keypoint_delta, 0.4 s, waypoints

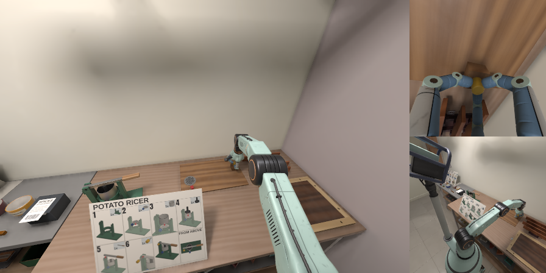R 213 681 724, 0 97 23, 1 -23 97, 16, tips 0 -18 132, 13 8 132, -12 7 132. Base. Camera 731, 0 53 85, 100 0 0

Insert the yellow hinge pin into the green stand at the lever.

R500452500500497515500504485t500507497i492495494m508496495 B500500500
